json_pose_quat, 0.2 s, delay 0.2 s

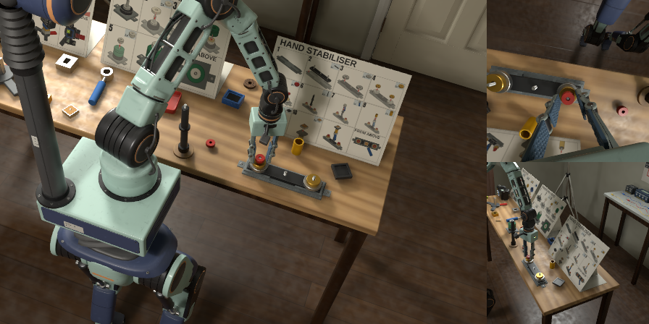R 379 -246 71, 1 1 -100, -43 90 0, 38. Base. Camera -749 -426 1425, 62 13 -77, 32 -94 11
{"arm": {"position": [0.379, -0.246, 0.071], "rotation": [0.003, -0.219, 0.976, 0.002], "gripper": 0.038}, "base": [0.000, 0.000, 0.000]}

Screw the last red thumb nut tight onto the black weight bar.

{"arm": {"position": [0.379, -0.246, 0.080], "rotation": [0.003, -0.222, 0.975, 0.002], "gripper": 0.045}}
